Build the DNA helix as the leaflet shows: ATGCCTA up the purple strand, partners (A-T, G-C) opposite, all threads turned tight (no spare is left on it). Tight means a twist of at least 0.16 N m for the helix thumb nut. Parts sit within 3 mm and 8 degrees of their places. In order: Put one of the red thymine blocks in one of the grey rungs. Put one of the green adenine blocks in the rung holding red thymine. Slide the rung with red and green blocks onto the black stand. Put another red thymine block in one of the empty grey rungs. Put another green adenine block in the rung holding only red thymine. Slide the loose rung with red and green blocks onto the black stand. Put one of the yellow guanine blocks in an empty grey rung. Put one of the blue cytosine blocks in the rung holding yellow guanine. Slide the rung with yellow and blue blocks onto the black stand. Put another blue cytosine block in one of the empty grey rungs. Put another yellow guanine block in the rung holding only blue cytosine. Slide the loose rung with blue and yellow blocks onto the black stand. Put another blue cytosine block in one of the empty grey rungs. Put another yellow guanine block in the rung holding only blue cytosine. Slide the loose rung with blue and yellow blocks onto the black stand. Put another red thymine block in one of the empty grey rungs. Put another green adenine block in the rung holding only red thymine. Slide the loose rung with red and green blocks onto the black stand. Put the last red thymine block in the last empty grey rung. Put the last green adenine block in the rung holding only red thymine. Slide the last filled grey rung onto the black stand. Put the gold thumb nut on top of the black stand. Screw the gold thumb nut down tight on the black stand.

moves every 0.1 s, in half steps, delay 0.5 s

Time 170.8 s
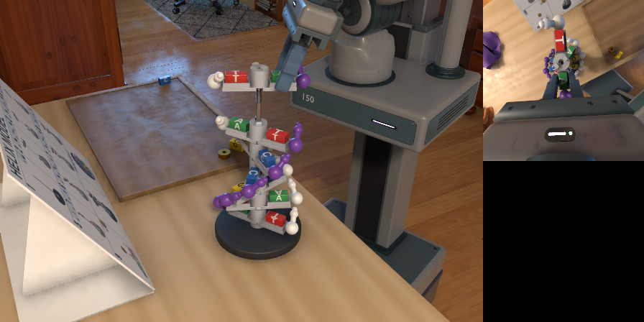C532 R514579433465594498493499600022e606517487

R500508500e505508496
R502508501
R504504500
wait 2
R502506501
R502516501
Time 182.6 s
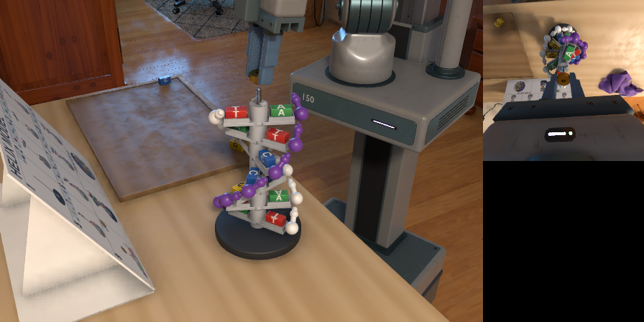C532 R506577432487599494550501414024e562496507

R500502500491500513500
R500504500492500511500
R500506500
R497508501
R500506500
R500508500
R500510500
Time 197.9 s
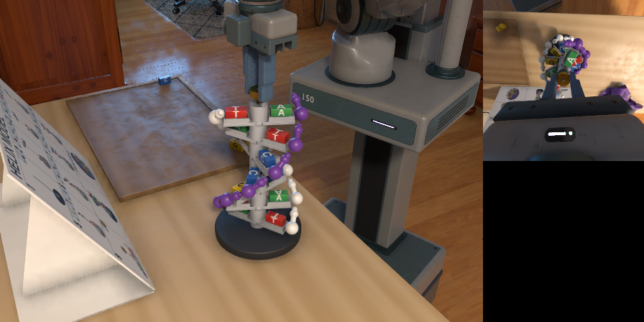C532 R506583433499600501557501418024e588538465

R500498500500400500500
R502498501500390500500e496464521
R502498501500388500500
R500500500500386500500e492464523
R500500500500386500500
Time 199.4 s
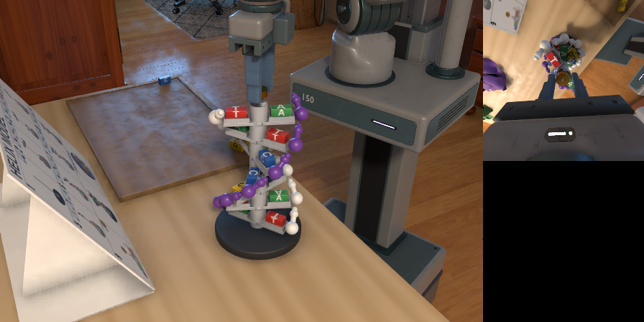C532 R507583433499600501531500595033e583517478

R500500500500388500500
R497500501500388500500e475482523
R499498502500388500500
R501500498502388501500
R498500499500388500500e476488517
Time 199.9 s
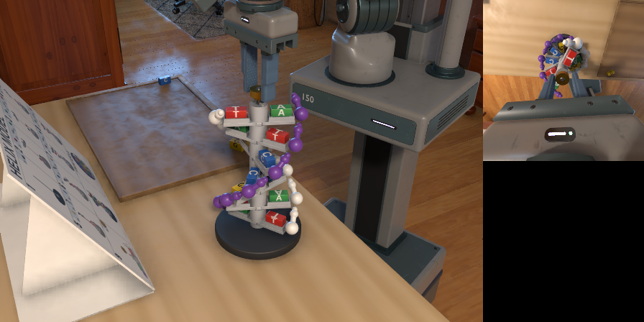C532 R506583433499600501433499574033e576509486

R498500499500388500500
R500498500500388500500
R500498500500388500500
R498500499500388500500e481492515
R498500499500388500500
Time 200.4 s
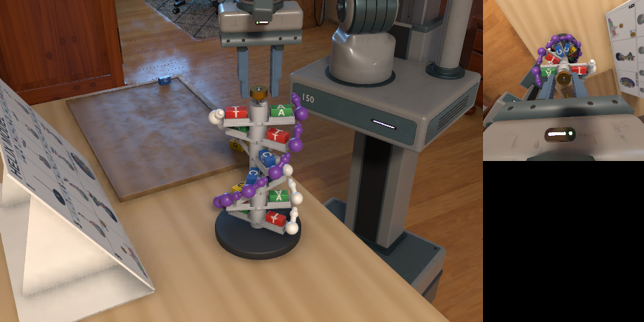C532 R506583433499600501402499479033e569504493

R500500500500388500500
R500498500500388500500
R501500498500388500500e486496510
R501500498500414500500
R500500500500458500500
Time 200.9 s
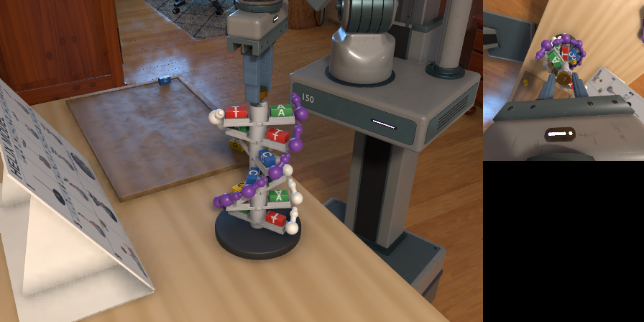C532 R506583433499600501469500405033e563501497

hold
hold
hold
R500500500500500500467
hold
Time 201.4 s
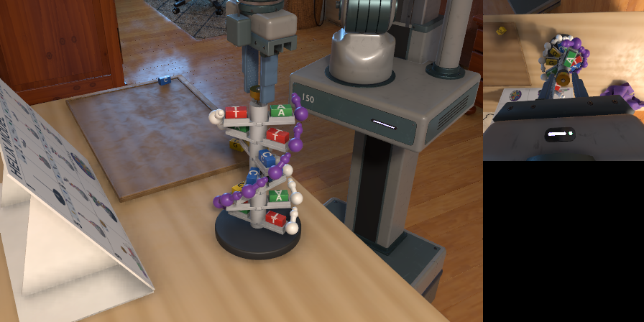C532 R506583432499600501556501417033e558500500

hold
hold
R500500500500526500500
R499500502500570500500
R499500502500600500500
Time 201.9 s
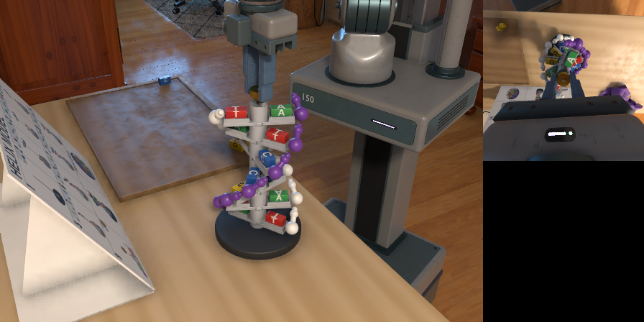C532 R506583432499600500557501418024e558500501

R499500502500610500500e522506484
R499500502500612500500
R499500502500612500500
R500500504500612500500e523508485
R500500504500614500500
R500500504500614500500
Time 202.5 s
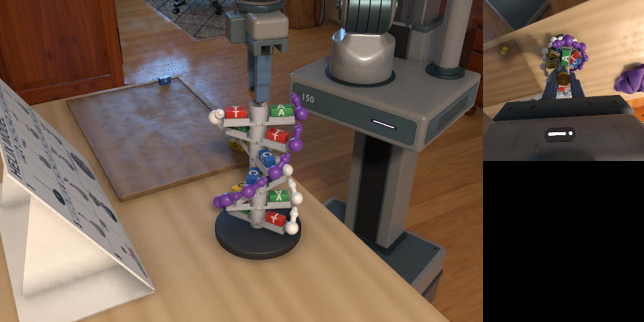C532 R506583433499600501517501401024e559500500

R500500504500612500500e525512482
R500500504500612500500
R501500503502612501500
R503500504502612501500e528518476
R503500504500612500500
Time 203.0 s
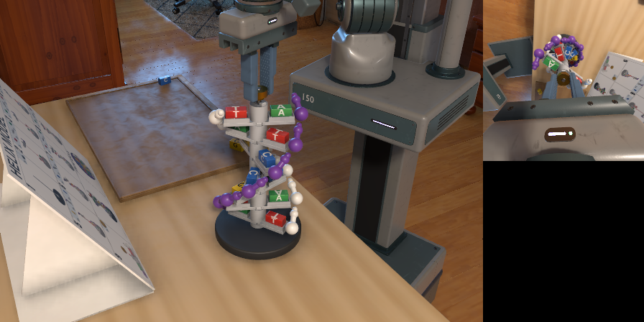C532 R506583433499600501423500436024e566502495

R503500504500612500500e530522473
R503500504500612500500
R503500504500614500500
R503500504501614498500e526530471
R501500503501612498500
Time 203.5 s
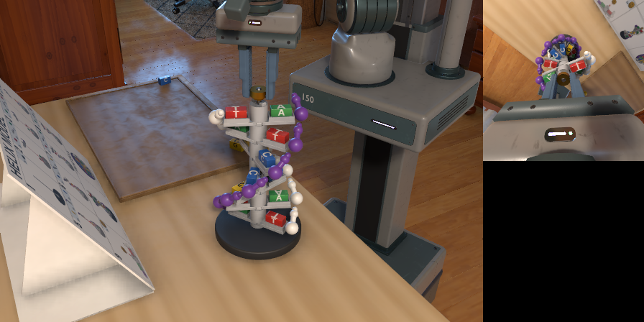C532 R506583433499600500406499534024e572506490

R502500501501612498500
R502500501500612500500e523536469
R502500501500612500500
R502500501500612500500e518540469
R502500501500612500500
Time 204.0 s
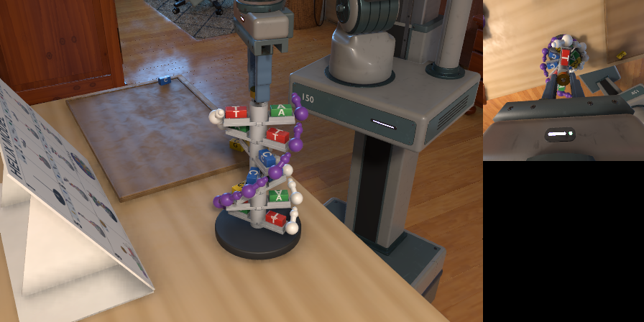C532 R506583433499600500484500599024e579512483

R502500501500612500500
R500500500500612500500e510540472
R500500500500612500500
R500500500500612500500e507540474
R499500502500612500500
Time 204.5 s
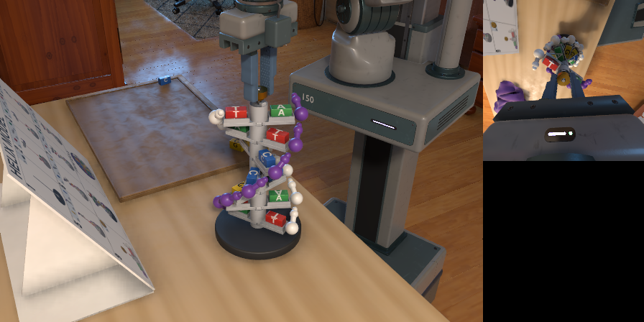C532 R506583433499600500577500564024e585522475

R499500502500614500500e503540477
R499500502500588500500
R499500502500542500500
R500500500500512500500
hold
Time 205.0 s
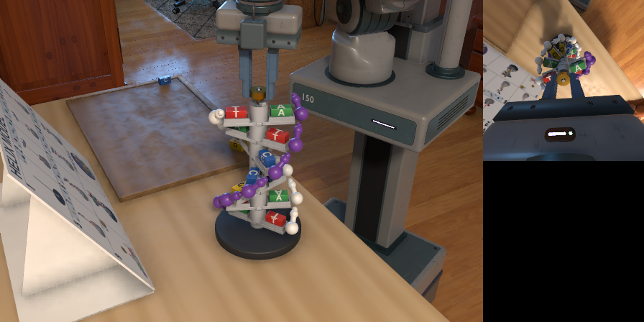C532 R506583433499600501594501465024e588532468

hold
R500500500500500500510
R500500500500500500509
hold
hold
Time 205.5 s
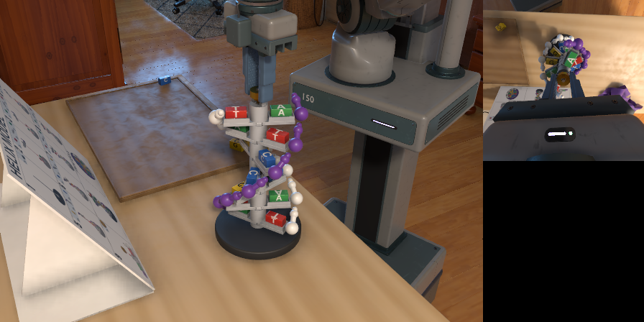C532 R506583433499600501557501418024e588538465

R499500502500474500500
R500500500500430500500
R500500500500398500500e498470517
R502498501500388500500
R502500501500388500500
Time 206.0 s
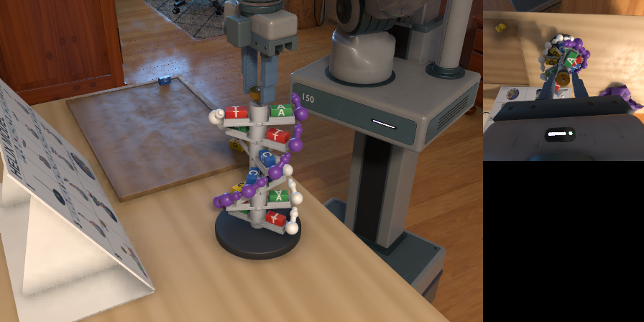C532 R506583433499600501556501417033e588538465

R502500501500388500500e492464523
R500500500500388500500
R500500500500388500500
R501498503500388500500e486462527
R501498503500388500500
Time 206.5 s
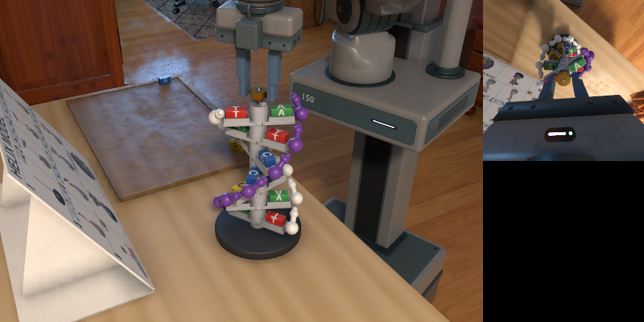C532 R506584433499600501595501469033e588532468

R500500500500388500500e482466527
R499500502500388500500
R499500502500388500500e479468527
R501498503500388500500
R499498502500388500500
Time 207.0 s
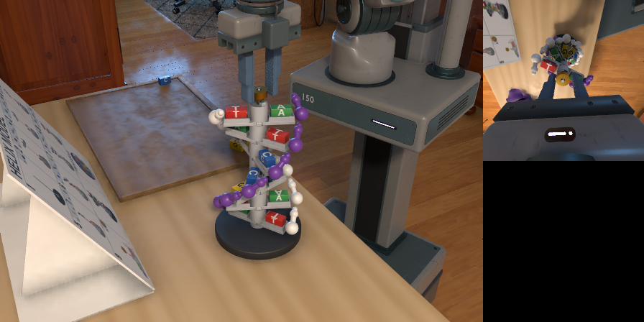C532 R506584433499600501575500567033e585521475

R499498502500388500500e475476526
R497500501500388500500
R500500500500388500500
R497498501500388500500e475480523
R499500502500388500500
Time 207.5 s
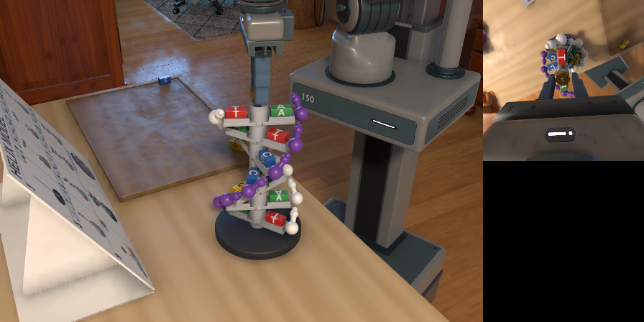C532 R507584433499600501479499598033e579512483

R501502498500388500500
R498500499500388500500
R497498501500388500500e480490517
R498498499500388500500
R501500498500388500500
